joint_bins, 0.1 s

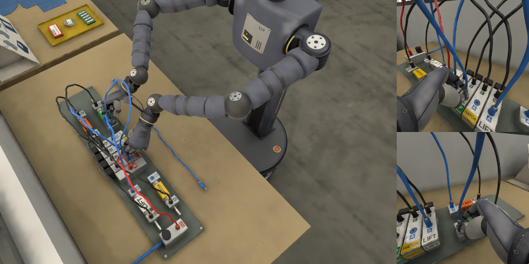R joints 74 38 -98 85 19 -51 134, 708 -186 59, 47 40 -79, 74 -66 10, 0, tips 18 38 124, 16 59 126, 6 45 63, -10 43 56, -22 42 51. L joints 79 -1 -105 55 31 -67 144, 739 -26 75, 53 -32 -79, -60 -79 -8, 0, tips 15 -38 124, 17 -58 126, 7 -45 63, -11 -43 56, -22 -42 51. Torso joints 669. Base. Camera 906 605 1155, -35 -40 -85, -78 63 2

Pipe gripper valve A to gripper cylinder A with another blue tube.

130 131 129 131 131 128 125 1 128 128 128 128 128 128 128 128 128 128 128 128 128 128 128 131 132 130 135 130 126 126 0 128 128 128 128 128 128 128 128 128 128 128 128 128 128 128 128 128 128 128
